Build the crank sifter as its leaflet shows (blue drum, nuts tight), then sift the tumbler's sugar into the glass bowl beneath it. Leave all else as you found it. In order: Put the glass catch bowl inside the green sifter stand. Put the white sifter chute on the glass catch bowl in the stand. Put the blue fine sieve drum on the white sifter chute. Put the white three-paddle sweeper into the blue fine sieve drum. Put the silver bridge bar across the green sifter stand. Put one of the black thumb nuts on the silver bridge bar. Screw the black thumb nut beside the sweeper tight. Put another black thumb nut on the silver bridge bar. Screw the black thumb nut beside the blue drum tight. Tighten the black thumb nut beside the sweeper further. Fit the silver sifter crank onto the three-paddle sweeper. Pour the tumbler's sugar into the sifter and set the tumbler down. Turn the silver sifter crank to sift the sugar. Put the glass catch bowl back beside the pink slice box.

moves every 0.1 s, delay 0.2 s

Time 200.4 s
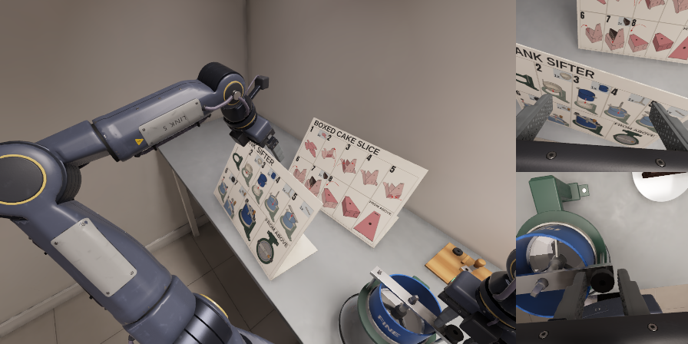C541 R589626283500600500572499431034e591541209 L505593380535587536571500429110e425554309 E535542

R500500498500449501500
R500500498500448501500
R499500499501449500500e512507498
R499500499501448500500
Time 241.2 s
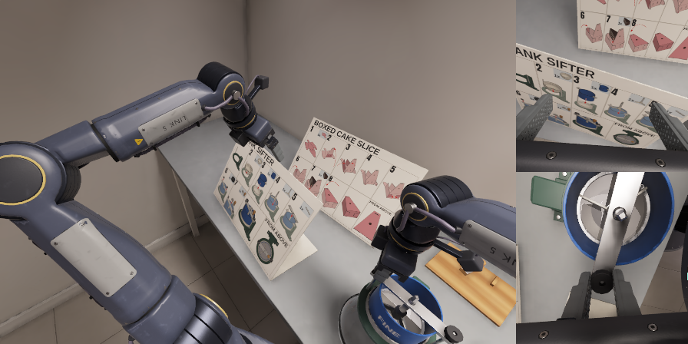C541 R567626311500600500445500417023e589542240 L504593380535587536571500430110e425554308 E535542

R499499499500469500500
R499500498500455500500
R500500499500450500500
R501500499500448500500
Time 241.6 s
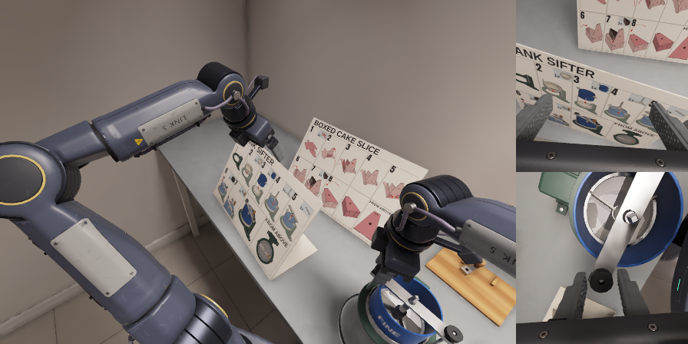C541 R567625312500600500475500403034e592543241 L504593380535587536571500430110e425554309 E535542

R501499499500448500500
R500499498500449500500
R500500498500448501500
R500500498500449501500
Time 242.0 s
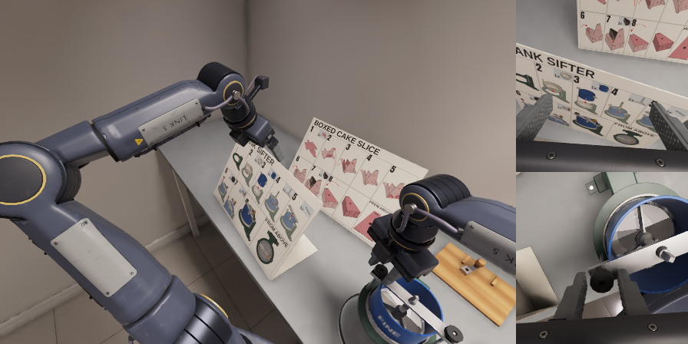C541 R567626312500600499550499414034e596546242 L504593380535587536571500429110e425554308 E535542

R500500499501449500500e514510504
R500499499501447500500
R500499498500449500500
R500500499500449500500
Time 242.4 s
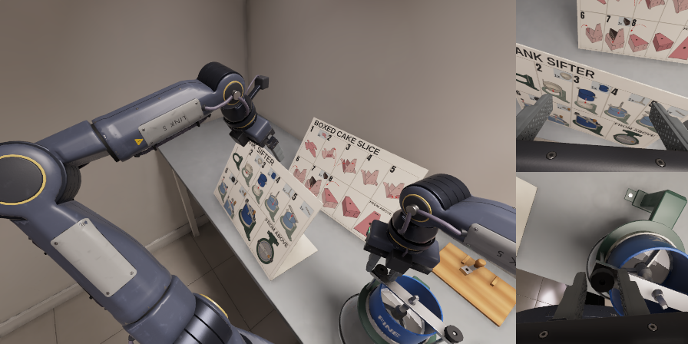C541 R567626312500600500597500474034e602550243 L504593380535587536571500429110e425554308 E535542

R500500499500448500500
R500499499500447500500
R500499498500448500500
R500500499500450501500
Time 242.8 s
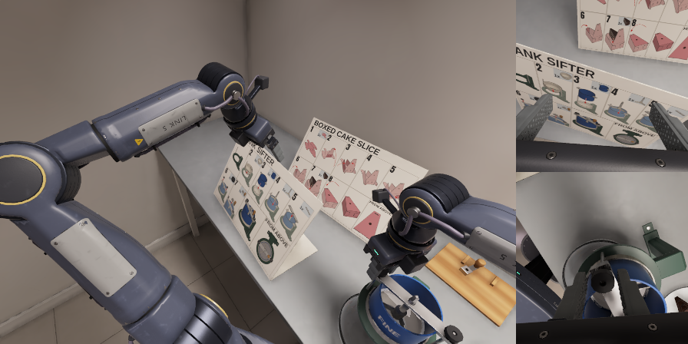C541 R567626312500600500587500550034e607555245 L504593380535587536571500429110e425554308 E535542

R500500499500449501500
R500500499500449500500e514518508
R500500498500448500500
R500500498500449500500
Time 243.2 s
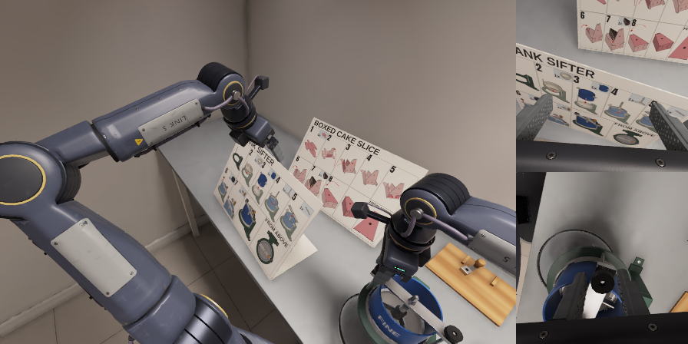C541 R567626312500600500528500596034e612561248 L504593380535587536571500429110e425554308 E535542

R500499499500449500500
R500499499500448500500
R500499499500448500500
R500500498500447500500e511521510
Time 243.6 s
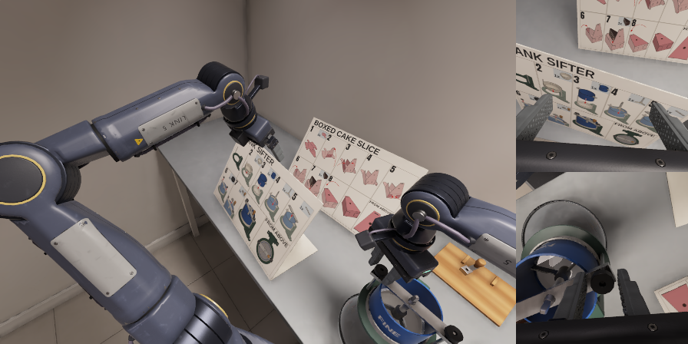C541 R567625312500600500453500588034e617568252 L504593380535587536571500429110e425554308 E535542

R500500498500449500500
R500500499500449500466
R500500499500449500500
R500499499500452500500
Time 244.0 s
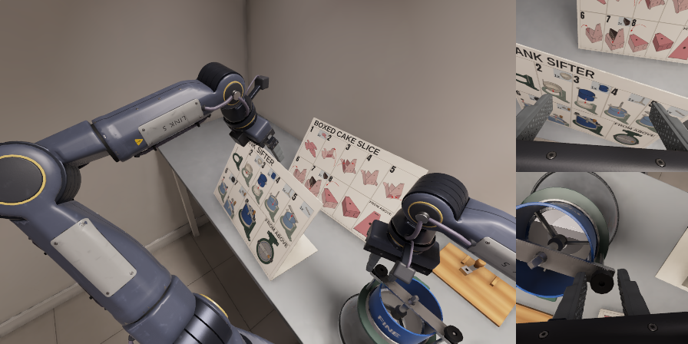C541 R567626311500600500404500529034e621577256 L504593380535587536571500429110e425554308 E535542

R500499499501471500500e503513506
R499499499501489500500
R499499499500498500500
hold
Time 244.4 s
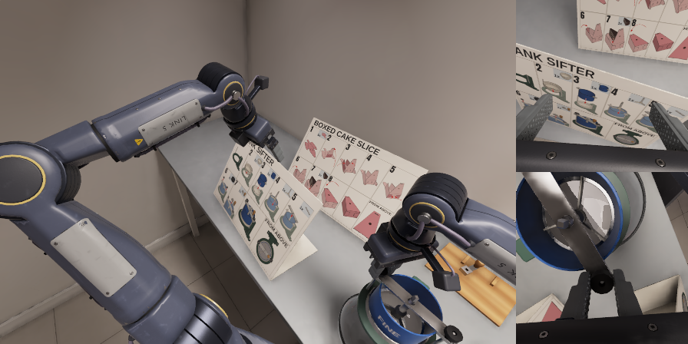C541 R567626311500600500403500474025e622582258 L504593380535587536571500430110e425554308 E535542

hold
hold
R499499499500522500500
R499499499500544500500
R499499499500552500500
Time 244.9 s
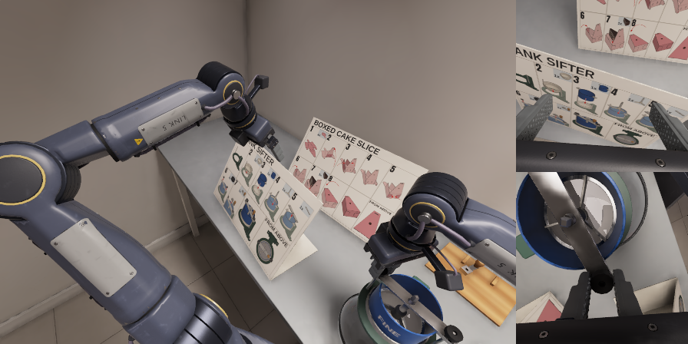C541 R567626311500600500403500478025e622580257 L504593380535587536571500430110e425554308 E535542

R499499499500553500500e494482491
R499499499500554500500
R500499499500554500500
R500499499500552500500
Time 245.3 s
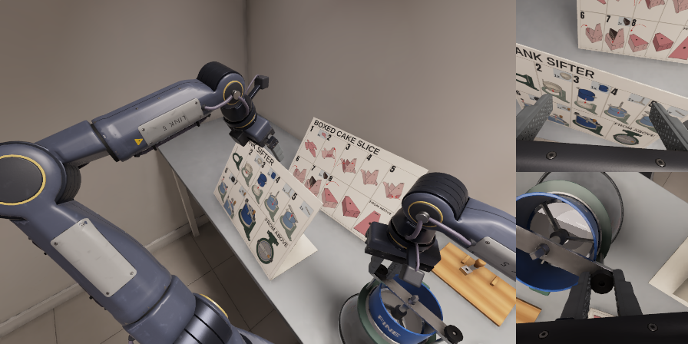C541 R567626312500600500415500553025e619572253 L504593380535587536571500430110e425554308 E535542

R500499498500552500500
R500499498500552500500
R500499498500553500500e489485494
R500499498500553500500
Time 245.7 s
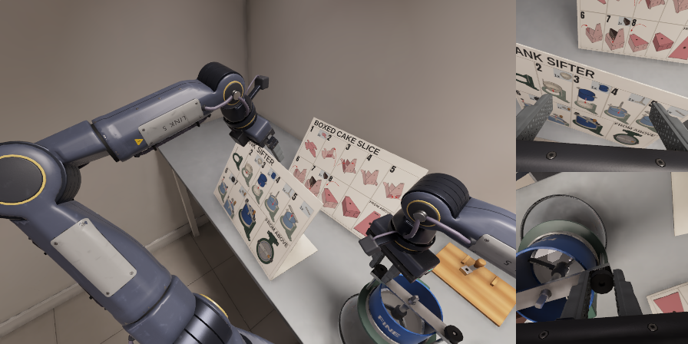C541 R567626312500600500479500598025e614563249 L504593380535587536571500430110e425554308 E535542

R500499498500554500500
R500499498499552500500
R500499498499553500500
R500499498500553500500
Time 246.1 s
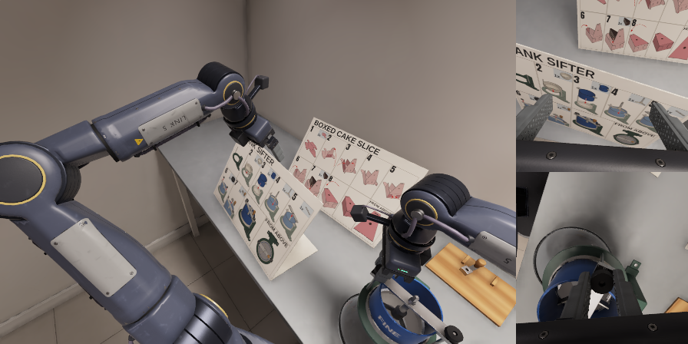C541 R567626312500600500555500583025e609557246 L504593380535587536571500430110e425554308 E535542

R500499498500553500500
R499499498500552500500
R499499497500553500500
R499499497499553500500
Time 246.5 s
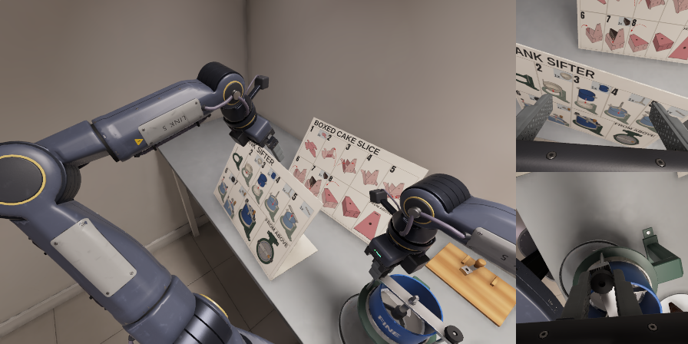C541 R567626312500600500598500519025e603551244 L504593380535587536571500430110e425554308 E535542

R499499497499554500500
R499499497500554500500e491494498
R499499498500553500500
R499499498499552500500
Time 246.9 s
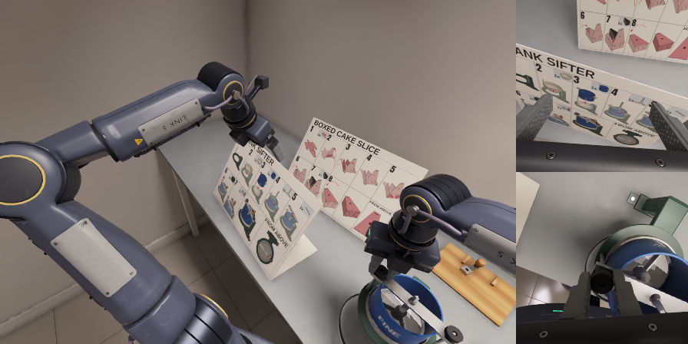C541 R567626312500600500582500443025e598547242 L504593379535587536571500430110e425554308 E535542

R499499498500553500500
R499499498500553500500
R499499498499554500500
R499499498500553500500
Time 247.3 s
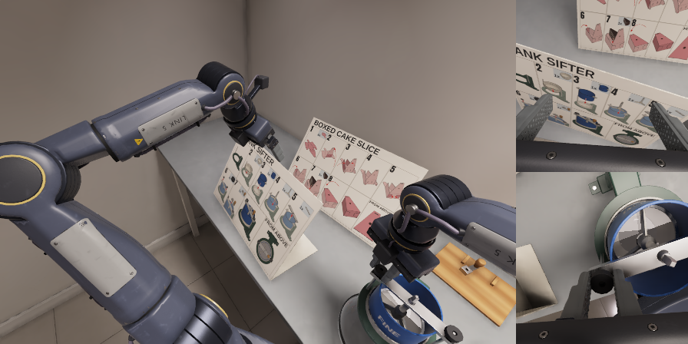C541 R567626312500600500517500401025e593544241 L504593380535587536571500430110e425554308 E535542

R499499498500549500500
R499499498500530500500
R499499498500511500500
hold
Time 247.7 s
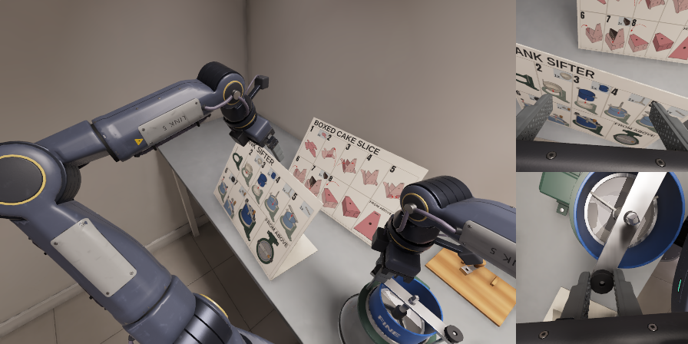C541 R567626311500600500447500415025e589542240 L504593380535587536571500430110e425554308 E535542

hold
R499499499500494500510
R499499499500485500500
R499499499500469500500
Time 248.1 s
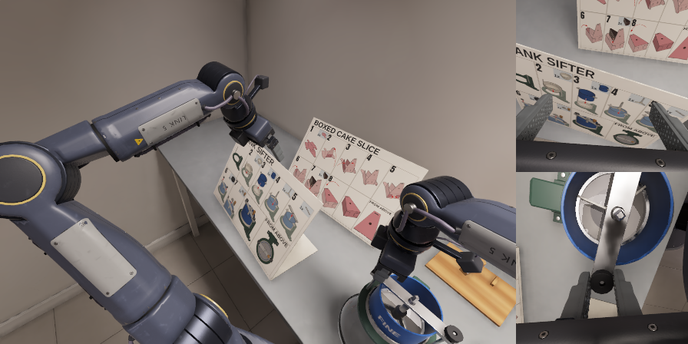C541 R567626311500600500443500418025e589542240 L504593380535587536571500430110e425554308 E535542

R499500498500455500500
R500500498500450500500
R500500499500449500500
R500499499500448500500
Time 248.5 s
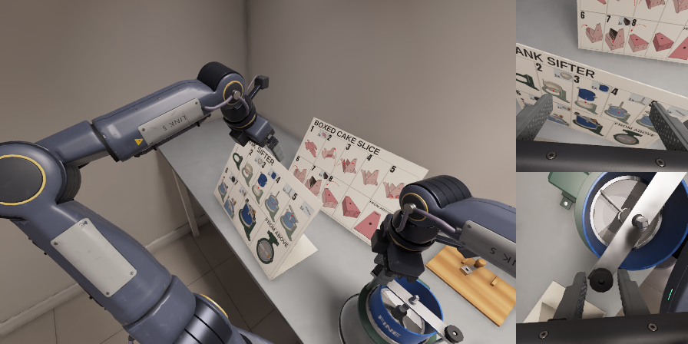C541 R567626311500600500491500400035e592544241 L504593380535587536571500430110e425554308 E535542

R500499498500448500500
R501500499500448500500
R501500499500449500500e515510504
R500499499500449501500
